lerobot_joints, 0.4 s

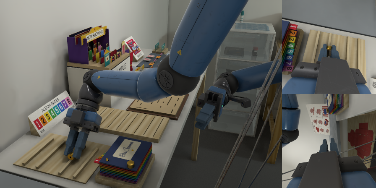R joints -27 -29 100 88 -62 -22, 202 71 109, -3 98 -18, 10 -17 -98, 13. L joints -8 17 61 -41 -97 115, 481 307 29, -18 68 -71, 96 26 0, 17. Torso joints 760. Base. Camera -43 731 509, 51 -75 -42, -82 -57 0
{"right_j1.pos": -27.5, "right_j2.pos": -28.9, "right_j3.pos": 99.7, "right_j4.pos": 88.4, "right_j5.pos": -62.4, "right_j6.pos": -21.7, "right_grip.pos": 14, "left_j1.pos": -7.9, "left_j2.pos": 17.2, "left_j3.pos": 61.0, "left_j4.pos": -40.9, "left_j5.pos": -97.2, "left_j6.pos": 114.9, "left_grip.pos": 19, "t1.pos": 759.8, "forward.pos": 0.0, "left.pos": 0.0, "turn_left.pos": 0.0}

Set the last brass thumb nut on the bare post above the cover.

{"right_j1.pos": -27.6, "right_j2.pos": -28.9, "right_j3.pos": 99.7, "right_j4.pos": 88.4, "right_j5.pos": -62.4, "right_j6.pos": -21.7, "right_grip.pos": 14, "left_j1.pos": -3.8, "left_j2.pos": 13.6, "left_j3.pos": 72.0, "left_j4.pos": -32.3, "left_j5.pos": -97.1, "left_j6.pos": 108.2, "left_grip.pos": 10, "t1.pos": 759.8, "forward.pos": 0.0, "left.pos": 0.0, "turn_left.pos": 0.0}
